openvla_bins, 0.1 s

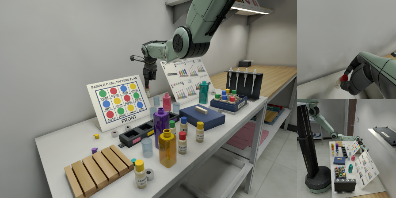R -8 -94 1023, -6 93 36, 15 -35 92, 7, tips 19 36 148, 21 74 150, 8 52 81, -13 49 72. Base. Camera 378, -7 -94 -33

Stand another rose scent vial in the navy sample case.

130 123 116 128 128 128 0 128 128 128 128 128 128 128 128 126 128 128 127 128 128 128
